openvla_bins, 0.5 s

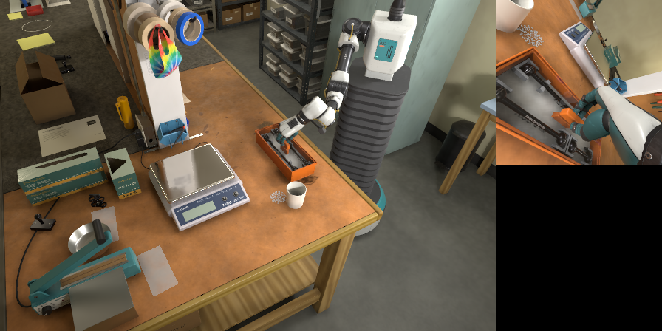R 167 -108 1596, -15 48 86, -89 31 -33, 13, tips 15 32 125, 23 59 125, 6 59 125, -10 43 56, -22 42 51. Base. Camera 1120, 0 -72 -69

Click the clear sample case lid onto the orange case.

128 128 128 128 128 128 71 128 123 127 128 136 128 128 136 128 128 127 132 127 128 131 128 128 128
